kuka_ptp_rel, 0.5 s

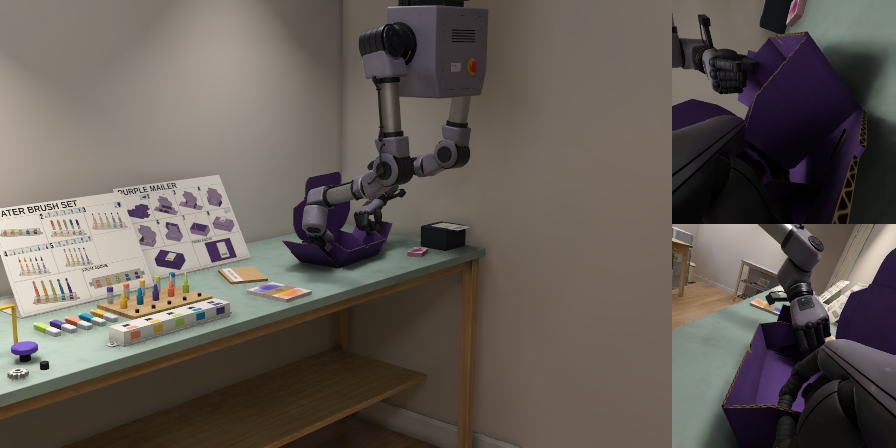R joints 0 -2 80 48 -90 -83, 313 -98 60, -25 23 -94, 12 97 21, 0, tips 15 39 107, 21 52 109, 5 45 63, -12 43 56, -28 41 51. L joints -13 0 85 61 -50 -131, 369 129 27, 60 -9 -79, -4 99 -14, 0, tips 14 -36 108, 21 -49 109, 5 -46 60, -12 -43 55, -28 -40 51. Torso joints 751. Base. Camera -1494 2268 693, 63 -76 -19, -77 -64 0

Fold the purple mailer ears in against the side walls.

R: PTP_REL {A1 6.84, A2 -0.01, A3 -12.18, A4 0.25, A5 3.70, A6 -4.07}
R: GRIP(0.5)
R: SET_thumb({thumb_x -1.7, thumb_y -7.4, thumb_z 5.9})
R: SET_index({index_x 0.0, index_y 8.3, index_z 8.5})
L: PTP_REL {A1 0.02, A2 -0.02, A3 -0.06, A4 0.02, A5 0.02, A6 -0.05}
